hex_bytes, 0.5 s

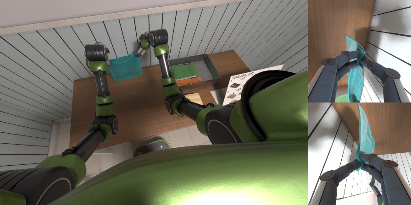R -111 520 616, -61 78 13, -4 14 -99, 0, tips 0 -5 141, 12 7 144, -12 6 145. L -304 542 553, -11 93 34, -28 -36 89, 0, tips 0 9 143, 12 -8 145, -12 -8 144. Base. Camera 859, 0 90 43, 100 0 0

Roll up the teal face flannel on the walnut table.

99BA778D070085A708FFF8008008008008008008008008007FD53991D91C808800FFF8008008008008108008008107FD800800800
